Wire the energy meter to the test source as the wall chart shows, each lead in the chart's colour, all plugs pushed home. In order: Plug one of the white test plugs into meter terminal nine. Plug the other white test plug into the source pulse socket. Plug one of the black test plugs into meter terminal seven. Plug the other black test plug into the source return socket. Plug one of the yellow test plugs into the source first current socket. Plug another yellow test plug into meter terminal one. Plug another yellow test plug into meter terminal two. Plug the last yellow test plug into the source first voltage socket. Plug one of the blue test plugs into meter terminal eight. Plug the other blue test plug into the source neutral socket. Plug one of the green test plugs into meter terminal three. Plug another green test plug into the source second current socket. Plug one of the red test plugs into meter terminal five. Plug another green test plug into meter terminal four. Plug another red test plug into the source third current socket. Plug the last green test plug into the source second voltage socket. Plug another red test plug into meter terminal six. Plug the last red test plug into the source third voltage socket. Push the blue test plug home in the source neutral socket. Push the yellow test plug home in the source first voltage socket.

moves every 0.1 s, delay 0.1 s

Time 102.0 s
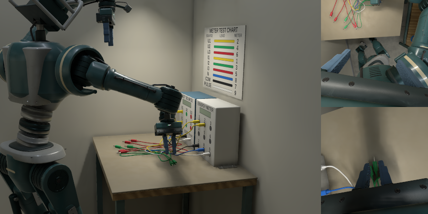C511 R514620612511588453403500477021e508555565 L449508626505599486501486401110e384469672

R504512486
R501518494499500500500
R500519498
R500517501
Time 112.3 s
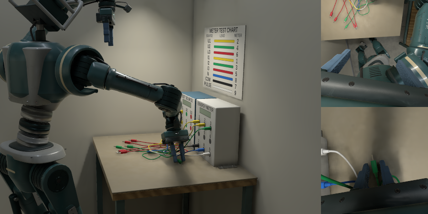C511 R523630619518588456407501463026e508555572 L449508626505599486501486401110e384470672

R499502502
hold
hold
R500501501500500501474
hold
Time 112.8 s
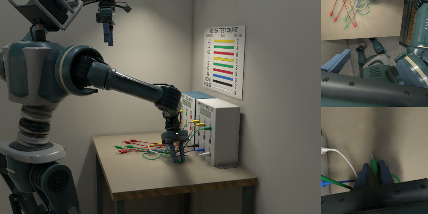C511 R523630619518588456407501463026e508556573 L449508626505599486501486401110e384470672

hold
hold
hold
hold
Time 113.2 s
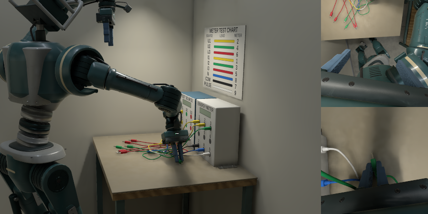C511 R523631620517588456407500463011e508556573 L449508626505599486501486401110e384470672

R499494500
R499484501501500500500
R499468504507500502500
R497455510515499506500
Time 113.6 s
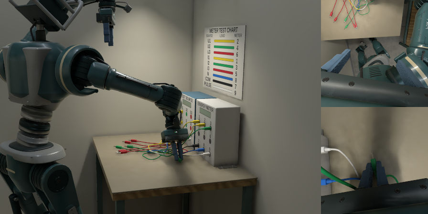C511 R523628620517588457407500463011e508555572 L449508626505599486501486401110e384470672

R494446522523494511500e505474470
R490444534526486513500e503477477
R487452545516473510500e503486505
R486463554505460504500e504490536
